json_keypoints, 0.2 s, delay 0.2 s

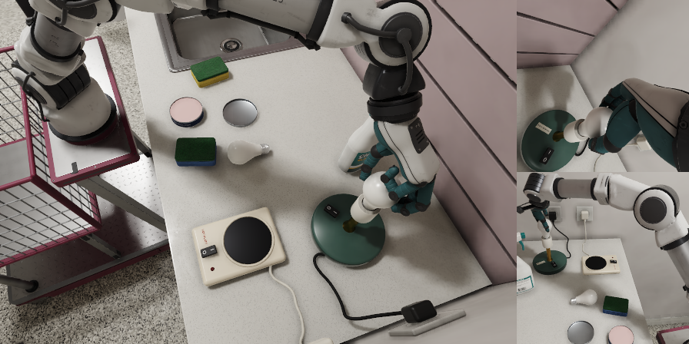R 754 -674 215, -22 -8 -97, 33 -94 0, 52, tips 16 13 124, 23 80 125, 5 80 125, -10 41 58. Camera 472 -778 657, 22 42 -88, 91 -41 3
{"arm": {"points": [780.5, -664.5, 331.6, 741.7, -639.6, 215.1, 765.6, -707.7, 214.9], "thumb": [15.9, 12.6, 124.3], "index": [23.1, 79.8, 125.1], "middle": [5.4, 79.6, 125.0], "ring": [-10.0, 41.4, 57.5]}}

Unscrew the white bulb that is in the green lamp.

{"arm": {"points": [768.0, -649.5, 331.0, 729.0, -659.5, 214.4, 779.5, -686.4, 213.9], "thumb": [15.3, 28.0, 122.4], "index": [22.7, 72.6, 124.5], "middle": [6.5, 72.7, 124.0], "ring": [-10.0, 42.0, 56.4]}}
